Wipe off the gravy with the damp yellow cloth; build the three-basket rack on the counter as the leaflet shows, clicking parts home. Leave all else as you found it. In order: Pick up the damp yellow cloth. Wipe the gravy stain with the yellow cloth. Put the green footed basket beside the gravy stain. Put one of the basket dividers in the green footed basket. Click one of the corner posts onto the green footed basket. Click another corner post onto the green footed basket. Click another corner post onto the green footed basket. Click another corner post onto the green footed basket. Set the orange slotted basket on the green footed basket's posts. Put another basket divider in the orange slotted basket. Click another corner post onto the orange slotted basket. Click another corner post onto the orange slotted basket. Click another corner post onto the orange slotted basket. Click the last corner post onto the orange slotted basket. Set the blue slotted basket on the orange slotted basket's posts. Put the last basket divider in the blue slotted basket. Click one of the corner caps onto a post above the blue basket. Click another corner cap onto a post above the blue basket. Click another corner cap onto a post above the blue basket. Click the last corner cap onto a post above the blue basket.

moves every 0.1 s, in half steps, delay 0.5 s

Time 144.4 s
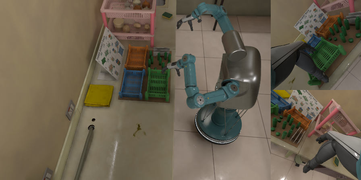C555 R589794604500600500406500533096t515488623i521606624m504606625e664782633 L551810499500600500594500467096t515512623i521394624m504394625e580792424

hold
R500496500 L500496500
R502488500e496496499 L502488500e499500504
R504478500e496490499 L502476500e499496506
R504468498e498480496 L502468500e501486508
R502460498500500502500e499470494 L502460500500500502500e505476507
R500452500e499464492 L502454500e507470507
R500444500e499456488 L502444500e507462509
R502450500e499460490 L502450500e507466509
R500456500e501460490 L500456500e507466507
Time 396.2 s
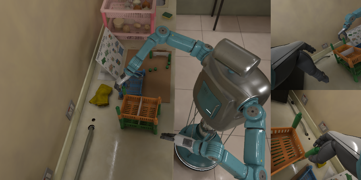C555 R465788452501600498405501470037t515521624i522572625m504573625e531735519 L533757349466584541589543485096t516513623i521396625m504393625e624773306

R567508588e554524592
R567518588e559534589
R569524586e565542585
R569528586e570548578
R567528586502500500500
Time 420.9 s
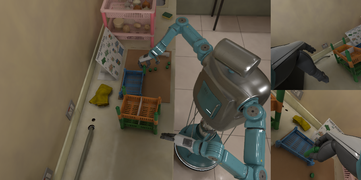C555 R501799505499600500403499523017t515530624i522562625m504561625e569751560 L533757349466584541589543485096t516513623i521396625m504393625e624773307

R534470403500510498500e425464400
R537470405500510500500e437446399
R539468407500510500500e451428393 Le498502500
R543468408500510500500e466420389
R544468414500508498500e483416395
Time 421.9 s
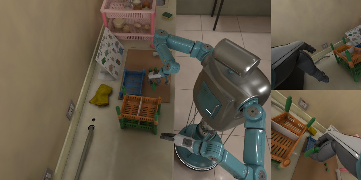C555 R516783453499600500409499541017t515530624i522562625m504561625e528738514 L533757349466584541589543485096t516513623i521396625m504393625e623773307

hold
hold
Rt501512497
hold
hold
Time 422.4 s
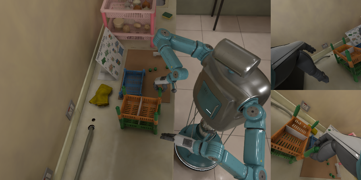C555 R524778439499600501411499545017t515530624i522562625m504561625e529723497 L533757348466584541589543485096t516513623i521396625m504393625e623773307

hold
hold
hold
hold
hold
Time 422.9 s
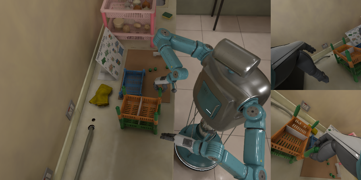C555 R524778439500600500411500545018t516529624i521562625m504560625e530723498 L533757349466584541589543485096t516513623i521396625m504393625e623773307

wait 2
R498508500e502496498
R498518500t501517495i499489496m501495497e502496498
R498522500i499488496e502496498
R500524500t501519494i499487496m501494497e501496496
R500524500e501496494
R500526500e501496494
R500528500e501498492
R500528500e499500492
R500524500e497504494
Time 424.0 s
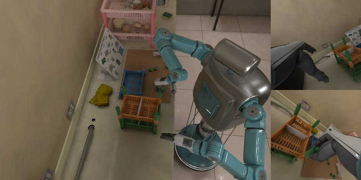C555 R524782439500600500411500545017t516529624i521562625m504560624e530722497 L533757349466584541589543485096t516513623i521396625m504393625e623773307

R502526500t502522493i500486495m500493498
R500526500t502525492i500484495m500492498
R500524500t503527490i499483493m500491497
hold
hold
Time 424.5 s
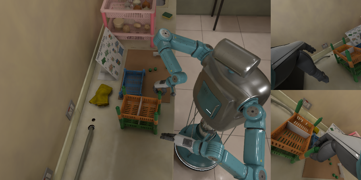C555 R524788439499600500411499545017t515529624i521562625m505560624e530721496 L533757349466584541589543485096t516513623i521396625m504393625e623773307

R500512500t502522493i500486496m500493498
R500500500t501508498i500495499m500497499e506488497
R500500500t500499500i500499500m501500500e508484497
R500502500t500499500i500501500m501501500
Rt500499500i500502500m500502500
Rt500498500i500502500m500502500
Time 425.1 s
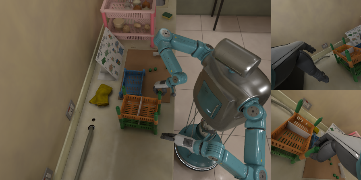C555 R524788439499600500411499545016t515530624i520562625m504560624e530721495 L533757349466584541589543485096t516513623i521396625m504393625e623773307

Rt500495500i500505500m500506500
Rt500493500i500508500m500510500
Rt500496500i500506500m500508500
hold
Ri500501500
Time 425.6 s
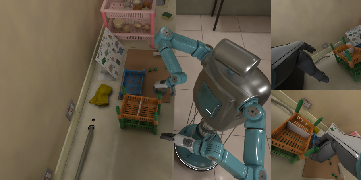C555 R524788439500600500411500545021t515527624i521564625m504562625e531719495 L533757349466584541589543485096t516513623i521396625m504393625e623773307

hold
hold
hold
hold
hold
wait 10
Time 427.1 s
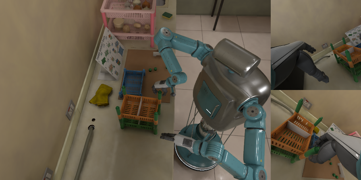C555 R524788439500600500411500545036t515521624i521572625m504572625e531719495 L533757349466584541589543485096t516513623i521396625m504393625e623773307

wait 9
R500496500
R500480500
R500458500e519466506
R500434500e531446510
R497420504e531452520
R477438527500496502500e520480546
R454470554502492504500t500502500i500497500m500498500e511504571
R444508571502490504500t500505500i500495500m500496500e504526584
R445536577502490504500i500496500e503542586
R449552579502488504500m500499500e507550586
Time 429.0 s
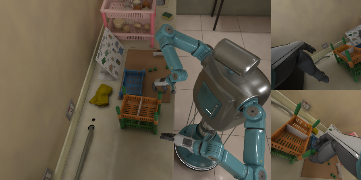C555 R523780439500600500411500545036t515521624i521572625m504572625e535713497 L533757349466584541589543485096t516513623i521396625m504393625e623773307

R453554580503488506500t501511498i500493498m500497499
R458556582501490506500t500501500i500498500m500500501
R462560581501490506500t501506499i500495499m500497500
R468562581501488506500t500495501i500504501m500500501
R474564582502488504500
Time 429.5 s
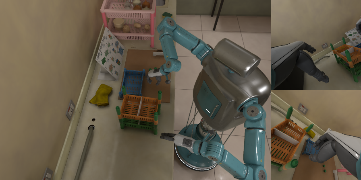C555 R513775453497600501408497539028t515525624i521568625m504569625e537715514 L533757349466584541589543485096t516513623i521396625m504393625e623773307

R478564581502490504500e550582576
R480568581501492506500e557582570
R484570581501492506500e564568561
R487574578500490504500e571554550
R491578574500490504500e563546541
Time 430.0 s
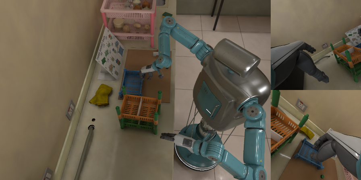C555 R502790474493600502404492529019t516531623i521563625m504567625e543731537 L533757349466584541589543485096t516513623i521396625m504393625e623773307

R494582569500492504500
R497584557500494504500
R497582545500496502500
R499568526500498502500
R499548510
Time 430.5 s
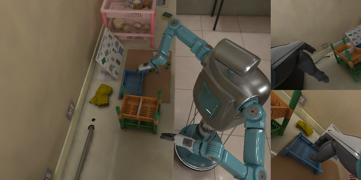C555 R496809496489599502403489520026t515526624i521567625m504567626e559750554 L533757349466584541589543485096t516513623i521396625m504393625e623773307

R500524502
hold
hold
R500500500
hold
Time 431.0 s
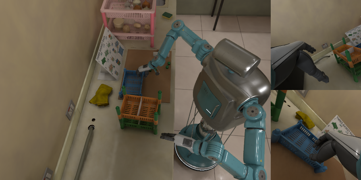C555 R495830509486599502402486514026t515526624i521567625m504567626e567756559 L533757349466584541589543485096t516513623i521396625m504393625e623773307

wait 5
R498518500500498500500
R498536500
R498542498
R500542500t500503500i500497500m500497500e482508488
R500536500t500505500i500495500m500494500e485512490
